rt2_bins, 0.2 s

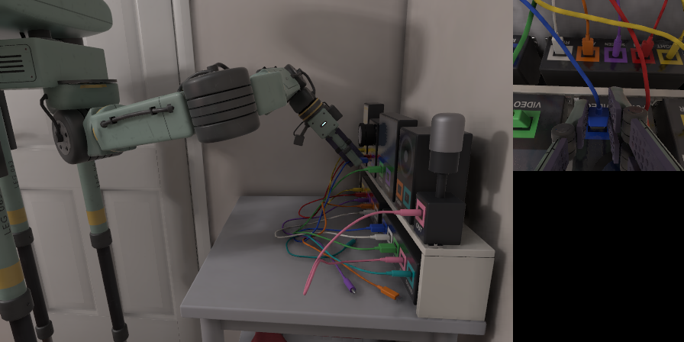R 786 199 161, 66 1 -76, -3 100 -1, 19. Base. Camera 659 -620 350, -14 96 -26, 99 13 -4

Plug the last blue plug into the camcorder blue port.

0 131 128 128 129 128 128 255 128 128 128
